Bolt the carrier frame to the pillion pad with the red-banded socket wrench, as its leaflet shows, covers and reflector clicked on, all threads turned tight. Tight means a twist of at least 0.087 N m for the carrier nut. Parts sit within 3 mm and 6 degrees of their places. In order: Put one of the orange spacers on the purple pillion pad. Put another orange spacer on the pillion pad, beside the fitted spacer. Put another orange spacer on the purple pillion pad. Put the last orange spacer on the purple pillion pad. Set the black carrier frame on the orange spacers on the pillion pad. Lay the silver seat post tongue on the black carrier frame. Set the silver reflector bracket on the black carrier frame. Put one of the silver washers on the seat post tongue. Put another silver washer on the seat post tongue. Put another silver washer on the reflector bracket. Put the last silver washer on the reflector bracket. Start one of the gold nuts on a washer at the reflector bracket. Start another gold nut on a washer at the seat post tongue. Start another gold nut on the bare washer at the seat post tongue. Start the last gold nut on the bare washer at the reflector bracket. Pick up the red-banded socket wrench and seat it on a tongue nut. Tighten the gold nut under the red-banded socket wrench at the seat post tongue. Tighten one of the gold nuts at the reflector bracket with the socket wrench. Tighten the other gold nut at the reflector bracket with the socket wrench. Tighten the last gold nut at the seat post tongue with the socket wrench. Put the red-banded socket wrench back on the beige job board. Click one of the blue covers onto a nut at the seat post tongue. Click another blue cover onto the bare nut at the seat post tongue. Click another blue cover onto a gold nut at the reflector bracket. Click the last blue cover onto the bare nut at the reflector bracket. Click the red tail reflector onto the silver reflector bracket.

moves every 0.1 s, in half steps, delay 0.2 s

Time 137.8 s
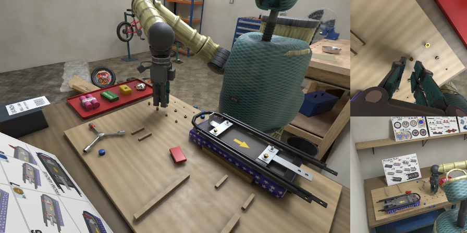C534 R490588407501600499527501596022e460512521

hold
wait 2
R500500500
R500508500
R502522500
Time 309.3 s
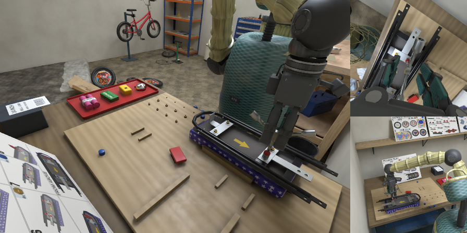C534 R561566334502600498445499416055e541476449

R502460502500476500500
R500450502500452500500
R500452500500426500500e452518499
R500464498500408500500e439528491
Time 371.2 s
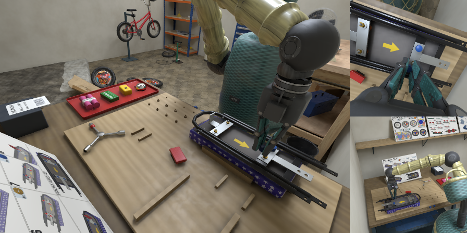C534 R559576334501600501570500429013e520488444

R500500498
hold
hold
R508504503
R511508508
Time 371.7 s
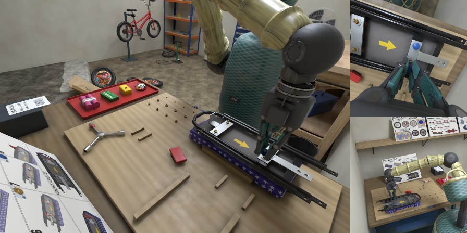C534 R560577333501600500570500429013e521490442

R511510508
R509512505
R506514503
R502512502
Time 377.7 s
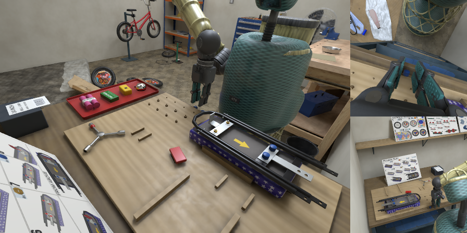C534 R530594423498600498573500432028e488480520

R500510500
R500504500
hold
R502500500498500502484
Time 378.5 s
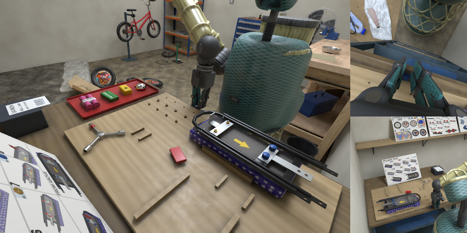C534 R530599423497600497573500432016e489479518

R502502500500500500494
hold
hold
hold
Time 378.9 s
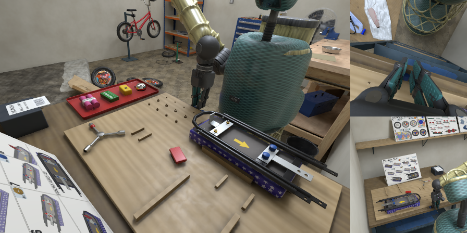C534 R530599423497600497573500432016e488480518

R500482500
R500462500
R502444500e504498531
R500432498500500498500e501500535
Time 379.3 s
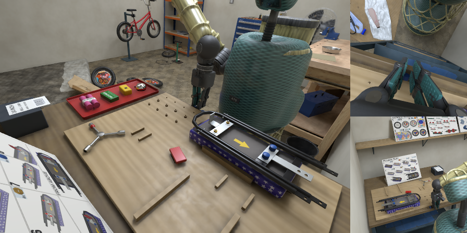C534 R530599423497600497573500432016e488480519

R497420495504508486500e491508539
R489416494510518475500e475522535
R459440478513526461500e449546515
R431468462515534452500e430566496
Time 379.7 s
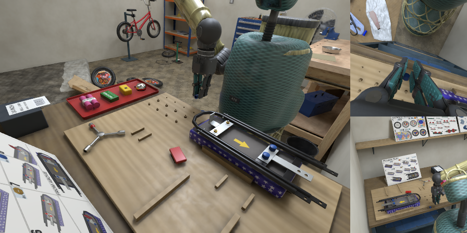C534 R530583422501600498571498430016e488480527

R414488454515536448500e423574485
R412498451515536448500e426576478
R414502452517538450500e433576474
R412508451517538450500e441576476
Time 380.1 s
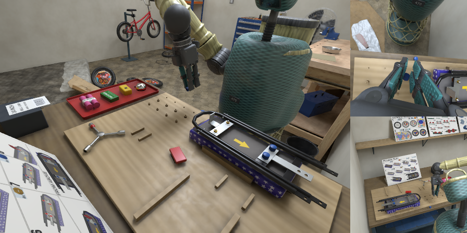C534 R519573417530595504553487417016e475492528

R414516454515536450500e443580476
R418526454515536450500e445582476
R423534457515534454500e452578479
R433536460512532457500e460574484
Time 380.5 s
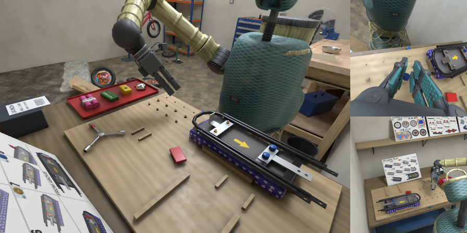C534 R498574405568573501518484403016e462509522

R444536468511528461500e465568487
R451536473511526467500e471560492
R465538479508522473500
R478538485507518477500
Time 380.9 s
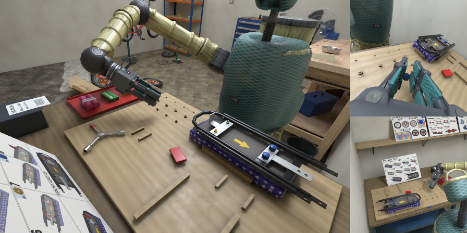C534 R483581397587548489491493401016e453525518

R489532492504510486500
R498526498
R502516500
R502512500
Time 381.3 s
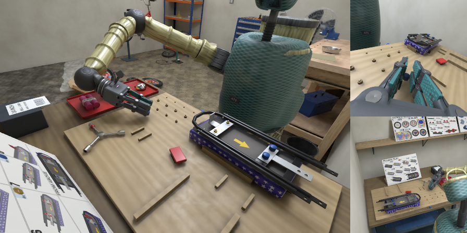C534 R477589393592533479478501403016e448534517

R500508500
R502506498500500500514
R502504498
hold
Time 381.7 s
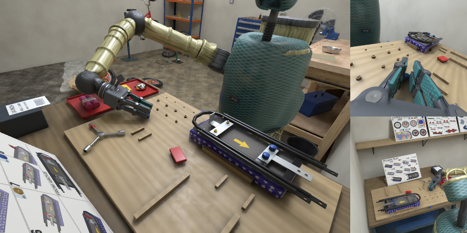C534 R477592394592533479478500403016e448536517

hold
hold
hold
R502492500505500523500
R504488499512500544500
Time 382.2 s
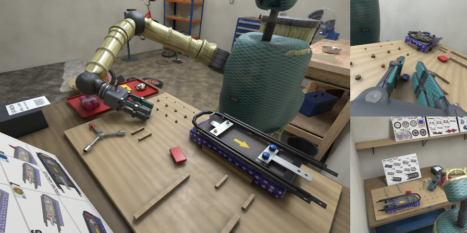C534 R477593393592533479478500403030e448536517

R508486499513500552500e544406492
R506496499513500554500e548410489
R500502500513500554500
R500502500513500554500
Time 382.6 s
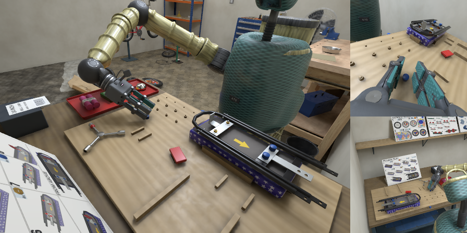C534 R478591393580557482478501403030e454522516

R502500498513500552500
R502502500513500552500
R500506500513498554500e582412461
R502506498513498554500
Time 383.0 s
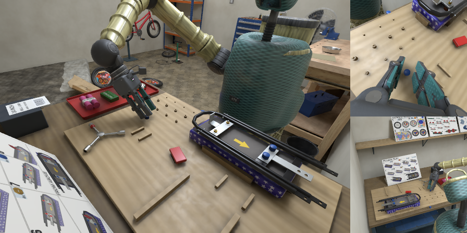C534 R478592393551585488477500403030e467502511

R504504499513500552500
R504500501511500550500
R502498500508500531500
hold
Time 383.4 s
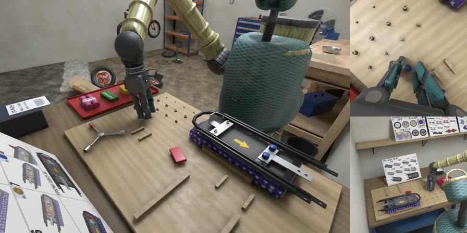C534 R477593393519598496478500403030e487483501

hold
R500502500500500500500
R504500499
R502506498
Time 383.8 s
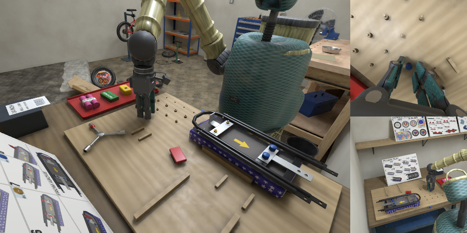C534 R477593393500600500478501403030e496477496

R498512500
R500512500
R502506500e494504499
Re494502501
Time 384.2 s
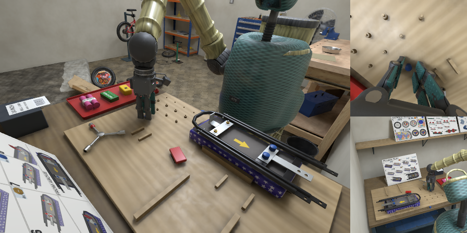C534 R478594393500600500478500403030e496477495

hold
hold
R500500500500500500479
R500502500
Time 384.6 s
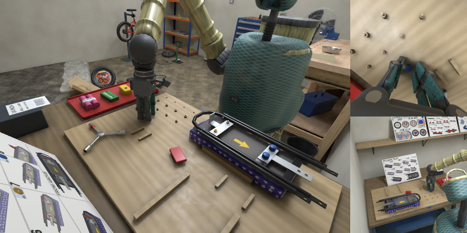C534 R478595393500600500478500403030e495477495

hold
hold
hold
hold
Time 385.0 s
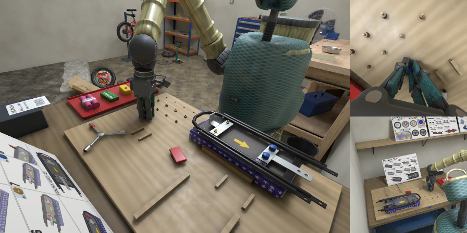C534 R478595393500600500478500403013e495477495

R508482497
R517464494
R536456489500498500500
R555458481e526482500
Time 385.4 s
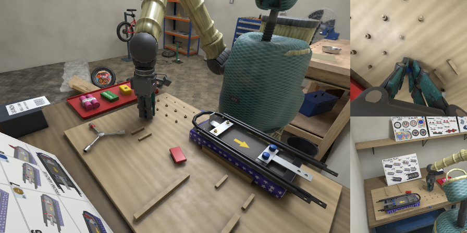C534 R479593393500600500478500403013e496477495

R572458476500498500500e533480493
R583454473500496500500e542478490
R589450472500496500500e546478488
R591452470500496500500e544478486
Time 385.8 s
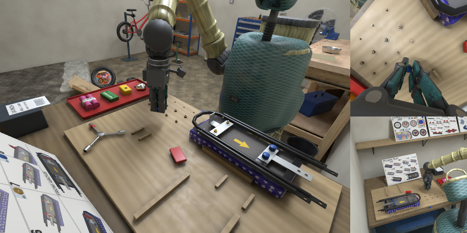C534 R489585389500600500479500402013e503472495

R593454471500496498500e543480484
R595458469500496498500e545482482
R595470469e546486476
R593482469500496498500e544490472
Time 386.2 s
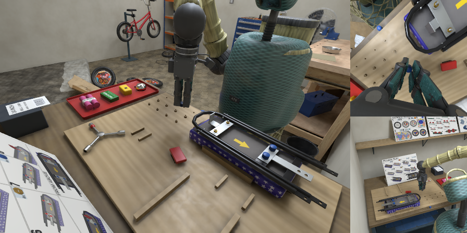C534 R512573382500600501482500402013e513467492

R589490470e540492471
R581498473e534494470
R570506477498498500500e528496472
R557514482e524500475
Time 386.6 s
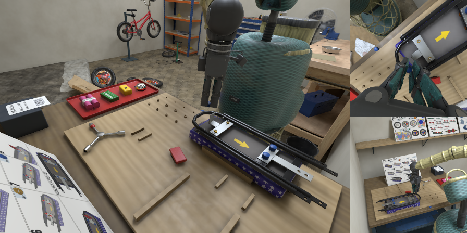C534 R532569376500600501484501401013e524464486

R538524487500498498500e515504476
R523530493500498498500e507506479
R511528495e500504486
R502520498e499504492
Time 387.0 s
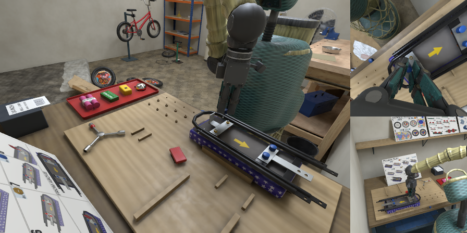C534 R542572372500600501486501401013e530464480

R500510500e499502496
hold
hold
hold
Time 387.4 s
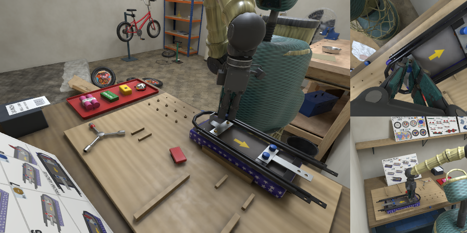C534 R544577371500600500486500401013e530465477

R506504499
R514508498
R516512498
R512514500
R506514501
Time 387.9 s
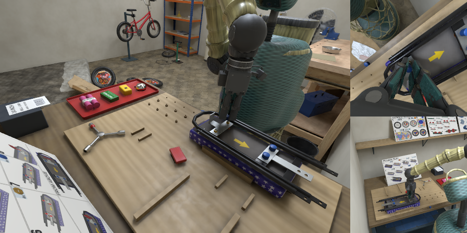C534 R545578371500600500486500401013e531465477

R500512500
R500506498
hold
hold
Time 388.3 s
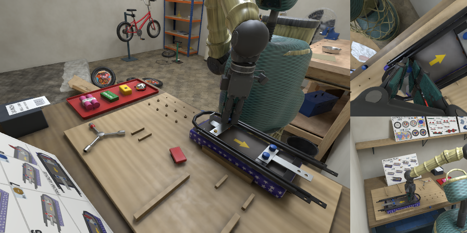C534 R547580371500600501486501401013e532465475

R500510498
R500518498
R500524498
R498528498
R498528498
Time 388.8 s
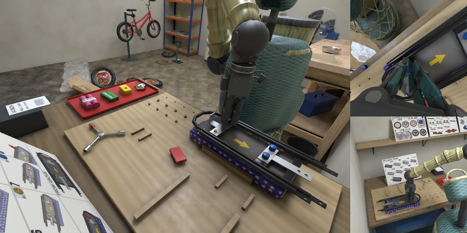C534 R547581371500600500486500401013e532465475

hold
R500510500e500502498
R500500500e500500502
R500494500
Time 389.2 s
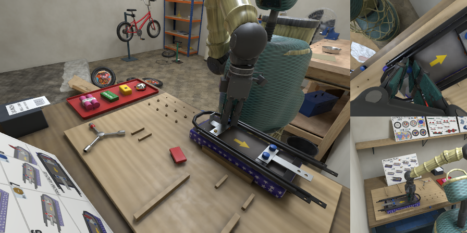C534 R547582371501600500486501401013e531466474

R500492500
hold
R500498498
hold
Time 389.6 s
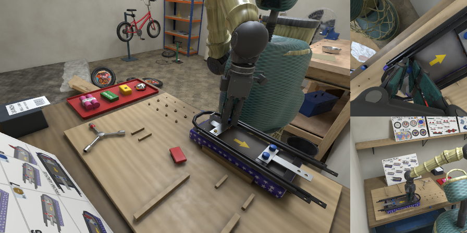C534 R547581371500600500486500401013e531466475

hold
R500510500
R500518500
R500522500
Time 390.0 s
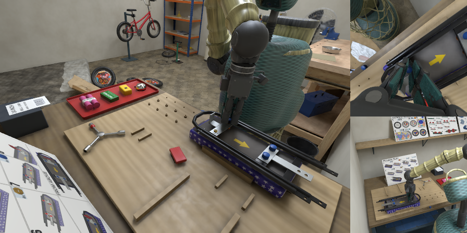C534 R547581371500600500486500401013e531465475

R500526500
R500530500
hold
R500516500
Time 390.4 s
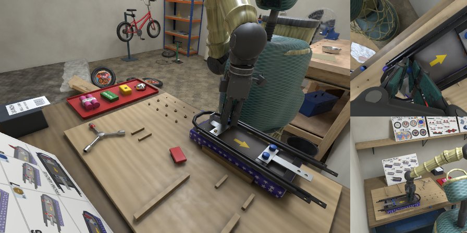C534 R547582371501600500486501401013e531466474

R500500500
R500494500e503498505
R500492500e501496504
R500490500e503494505
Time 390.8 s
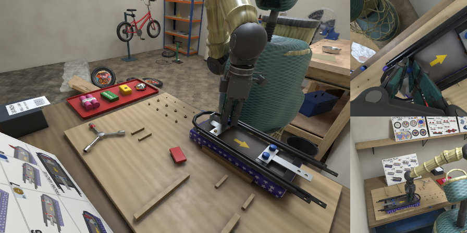C534 R547582371501600501486501401013e531466474

Re505496505
hold
hold
R500498500
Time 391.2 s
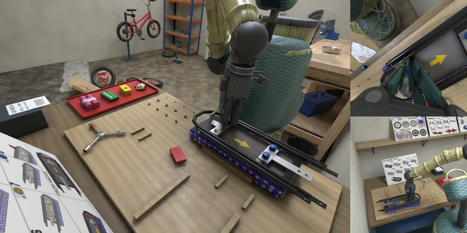C534 R547581371501600501486501401013e531466475

R500500500500500502510
hold
R502498500
hold
R500498500
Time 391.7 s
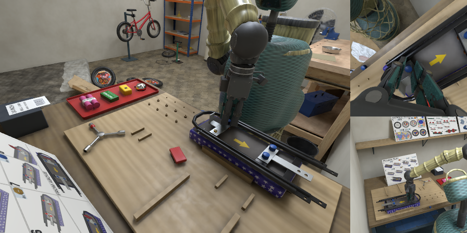C534 R547581371501600501486501401023e531466475

R500482500
R499466504498498500504
R498458518500490500500
R493458533500480500500e472494544
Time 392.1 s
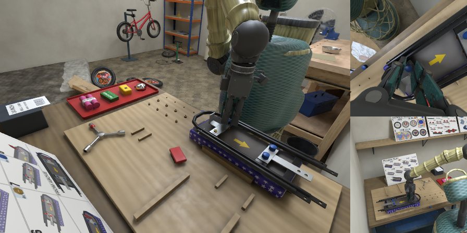C534 R547579371500600501486501401023e532465475

R489474547500472498500e456498552
R485494561500470498500e452500554
R487506563502468498500e452504552
R487512563502466498500e453508550
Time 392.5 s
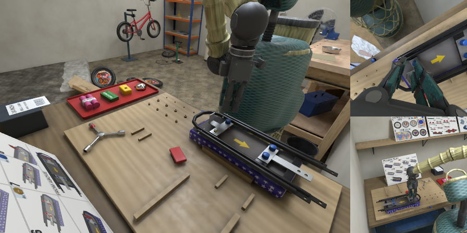C534 R545571378501600500500500400023e527464485

R487518563502466498500e451512548
R487522561500466500500e451514546
R488528557500468500500
R488532555502468498500
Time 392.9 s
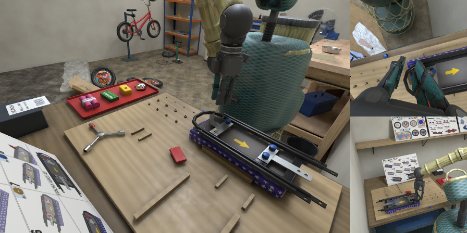C534 R542574392502600501525500403027e516465497

R489538551502466498500
R490544545502468498500e455524520
R492544541502470500500e456524514
R493540535500472500500
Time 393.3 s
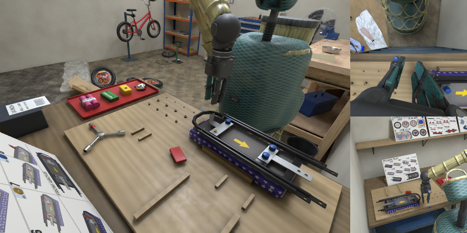C534 R540581404502600501549500413027e506469505

R494534529500476498500
R494528525502482500500
R495520520502490500500
R498512514
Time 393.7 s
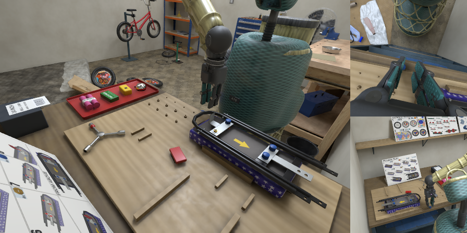C534 R538589412502600501565500424027e497474508

R499506506
R500502500
hold
hold
